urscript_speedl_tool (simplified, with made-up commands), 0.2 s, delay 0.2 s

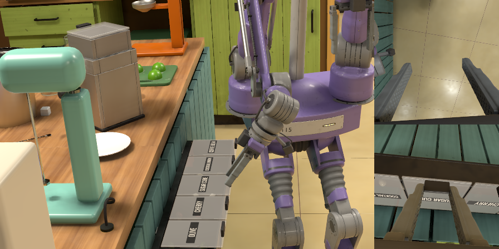R 54 765 1471, -57 82 7, -13 0 -99, 40. L 379 448 1518, 0 100 0, 99 0 12, 80. Camera 1571, -3 38 92, 100 8 0

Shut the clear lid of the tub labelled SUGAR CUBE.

right: speedl(in_tool([-0.003, 0.000, -0.004, 0.00, 0.00, 0.00]), a=5)
right: rq_move(81)
left: speedl(in_tool([0.000, 0.000, 0.000, 0.00, 0.00, 0.00]), a=5)
left: rq_move(0)
